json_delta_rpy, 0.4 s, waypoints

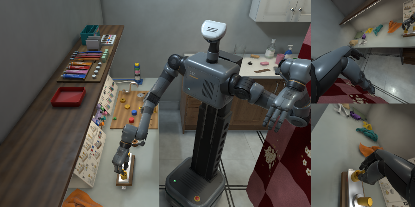R 671 -89 106, 1 5 -100, 98 20 2, 11, tips 17 32 124, 25 62 125, 6 58 124, -13 42 58. L 266 441 545, 0 0 -100, -100 0 0, 96, tips 17 13 122, 29 -106 123, 6 -107 125, -18 -107 121. Base. Camera 1124 594 1158, -58 -56 -60, -69 72 0

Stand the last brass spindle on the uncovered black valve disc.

{"right": {"position": {"x": 0.0, "y": 0.0, "z": 0.4}, "grip": 0.27, "thumb": {"thumb_x": 0.0, "thumb_y": -6.9, "thumb_z": 0.0}, "index": {"index_x": 0.2, "index_y": 7.1, "index_z": -1.0}, "middle": {"middle_x": 0.0, "middle_y": 9.6, "middle_z": 0.5}, "ring": {"ring_x": 0.1, "ring_y": -1.4, "ring_z": 7.6}}, "left": {"position": {"x": -0.3, "y": -0.1, "z": 0.2}}}
